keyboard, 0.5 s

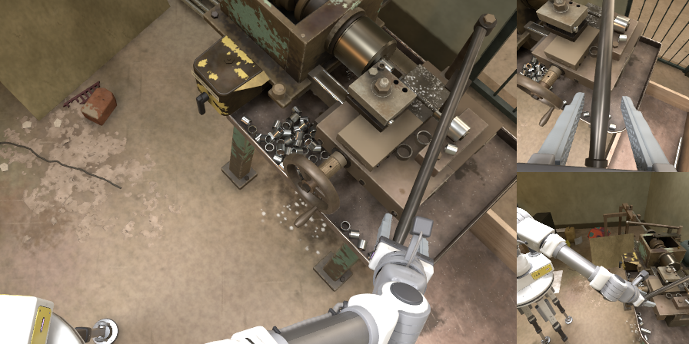R 247 788 201, 31 72 62, 90 0 -44, 48. Camera 1895, 1 93 36, 100 -1 0

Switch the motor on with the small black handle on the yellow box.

> a28 r45 s31
